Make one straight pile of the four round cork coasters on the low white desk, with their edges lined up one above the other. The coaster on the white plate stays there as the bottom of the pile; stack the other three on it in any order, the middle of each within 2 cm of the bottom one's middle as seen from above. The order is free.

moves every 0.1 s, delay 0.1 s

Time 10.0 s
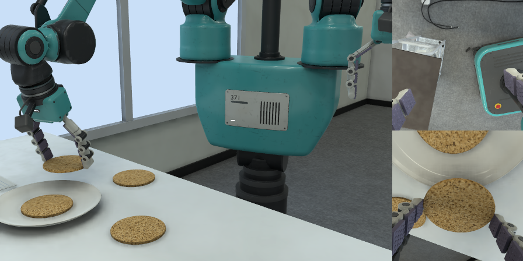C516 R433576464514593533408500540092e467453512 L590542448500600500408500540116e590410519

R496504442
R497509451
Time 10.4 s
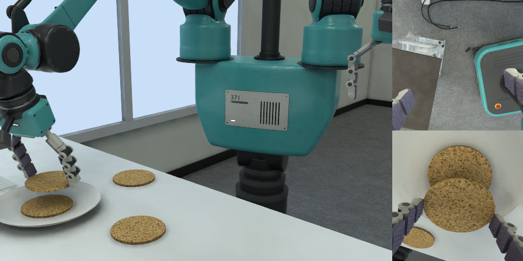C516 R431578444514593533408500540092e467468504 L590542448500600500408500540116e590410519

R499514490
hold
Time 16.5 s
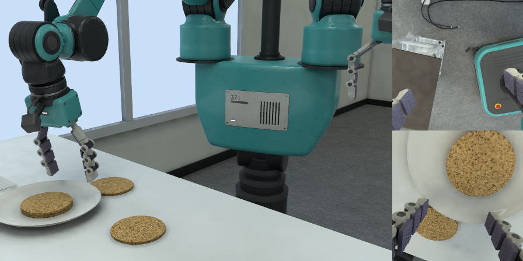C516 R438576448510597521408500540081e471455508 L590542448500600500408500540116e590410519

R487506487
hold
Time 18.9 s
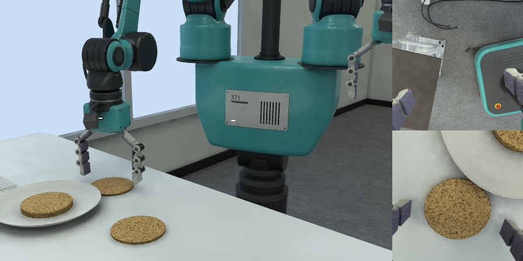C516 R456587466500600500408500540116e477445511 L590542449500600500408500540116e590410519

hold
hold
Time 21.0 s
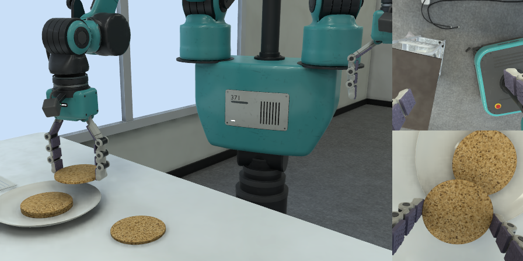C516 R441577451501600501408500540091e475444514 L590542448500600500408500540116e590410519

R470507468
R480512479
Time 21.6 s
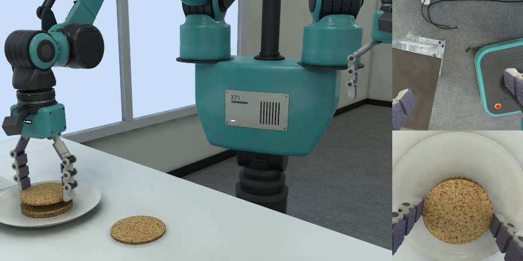C516 R431582440500600500408500540091e470455509 L590542448500600500408500540116e590410519

hold
hold
R500503501
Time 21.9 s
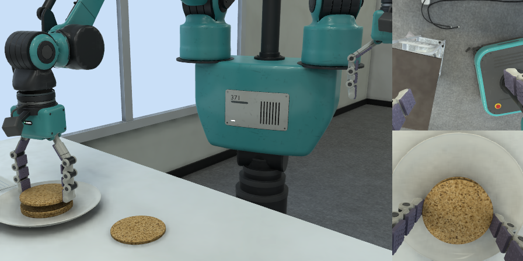C516 R431582440500600500408500540091e470456508 L590542449500600500408500540116e590410519

R500507501
R500507501
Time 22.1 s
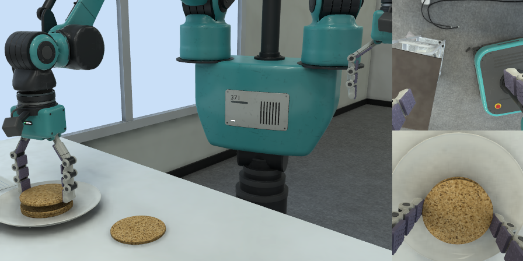C516 R431582440500600500408500540091e470456508 L590542449500600500408500540116e590410519

R500505501500500500525
hold
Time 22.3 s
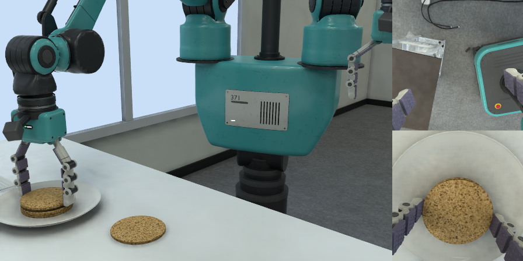C516 R431584440500600500408500540091e469457508 L590542449500600500408500540116e590410519

hold
hold
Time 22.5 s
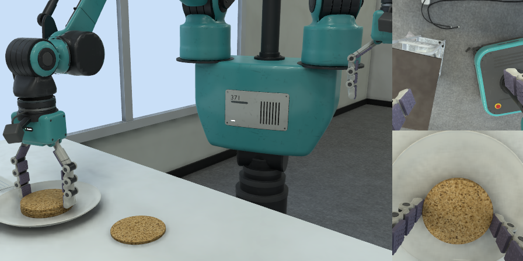C516 R431585440500600500408500540091e469458508 L590542448500600500408500540116e590410519

hold
hold
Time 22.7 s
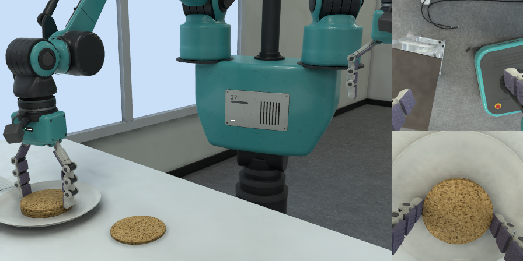C516 R431585440500600500408500540091e469458508 L590542449500600500408500540116e590410519

hold
hold
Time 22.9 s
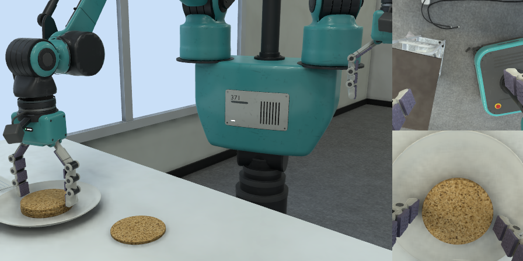C516 R431585440500600500408500540111e469458508 L590542448500600500408500540116e590410519

R500497500
R502489499
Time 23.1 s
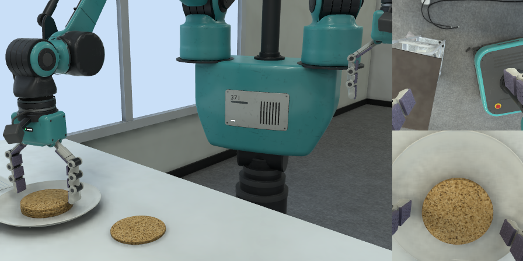C516 R431585440500600500408500540116e469458508 L590542448500600500408500540116e590410519

R507481498
R519475493
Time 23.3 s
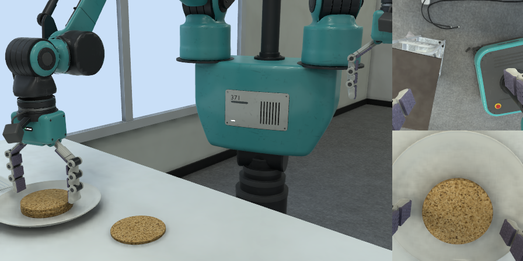C516 R431584439500600500408500540116e469457508 L590542448500600500408500540116e590410519

R532475487
R544481481
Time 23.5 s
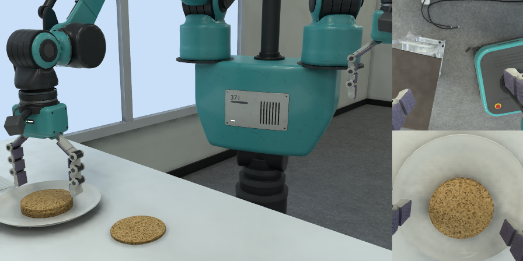C516 R433580439500600500408500540116e471454508 L590542449500600500408500540116e590410519

R552489478
R556496476
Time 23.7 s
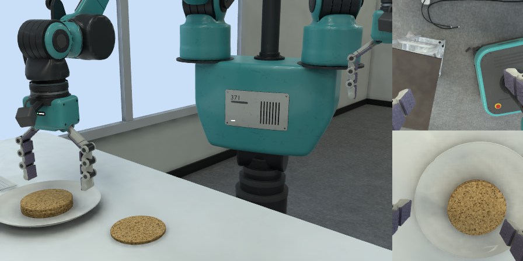C516 R440577435500600500408500540116e475452508 L590542449500600500408500540116e590410519

R558499476
R558501475
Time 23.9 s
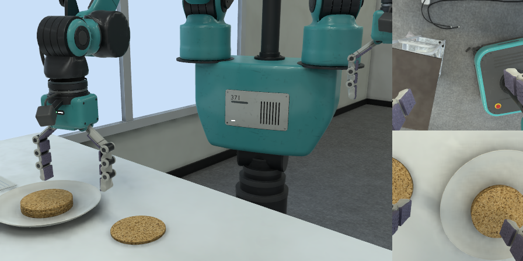C516 R449576431500600500408500540116e480451506 L590542448500600500408500540116e590410519

R557504476
R549512479
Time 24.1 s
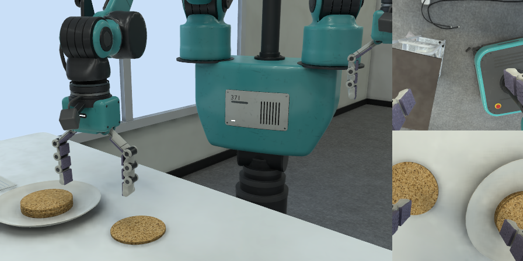C516 R459576426500600501408499540116e485452504 L590542448500600500408500540116e590410519

R540520484
R525523490
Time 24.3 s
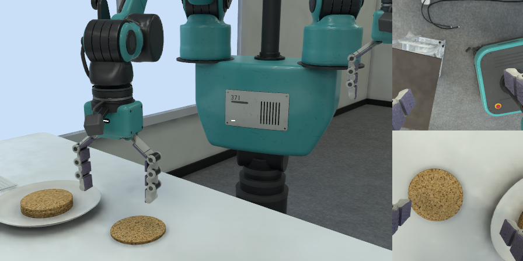C516 R469578422500600501408499540116e489454501 L590542448500600500408500540116e590410519

R513520495
R504512499
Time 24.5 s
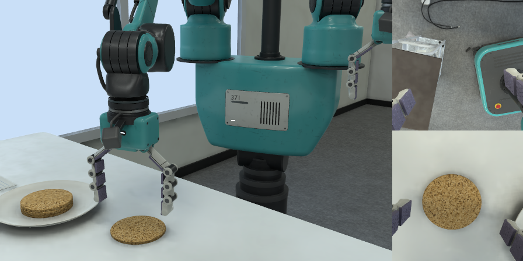C516 R474582419500600501408499540116e492458499 L590542448500600500408500540116e590410519

hold
R500500501
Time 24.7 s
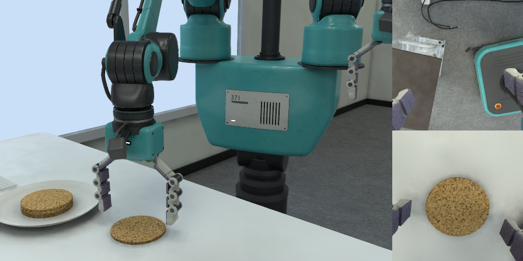C516 R475585419500600500408500540116e492460498 L590542448500600500408500540116e590410519

hold
hold
R499505501
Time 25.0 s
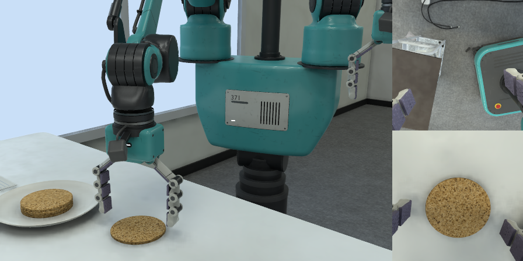C516 R476586419500600500408500540116e492461498 L590542448500600500408500540116e590410519

R499510501
R499512501
